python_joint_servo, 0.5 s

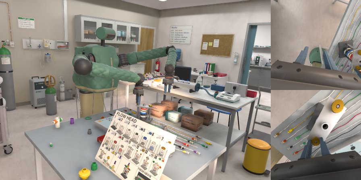R joints 94 31 -105 121 -94 77 -160, 606 -5 151, 0 0 -100, 93 -36 0, 25. L joints 117 54 -124 117 99 -72 60, 688 280 227, 0 0 -100, 5 -100 0, 48. Torso joints 749. Base. Camera 1728 -1133 642, -70 68 -23, 69 72 5
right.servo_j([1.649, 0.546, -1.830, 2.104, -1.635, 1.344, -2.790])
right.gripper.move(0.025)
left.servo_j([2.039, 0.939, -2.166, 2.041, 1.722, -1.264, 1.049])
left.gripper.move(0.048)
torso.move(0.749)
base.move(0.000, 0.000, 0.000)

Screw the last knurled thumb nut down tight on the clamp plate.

right.servo_j([1.647, 0.545, -1.825, 2.105, -1.638, 1.352, -2.495])
right.gripper.move(0.012)
left.servo_j([2.041, 0.939, -2.165, 2.041, 1.724, -1.266, 1.047])
torso.move(0.748)
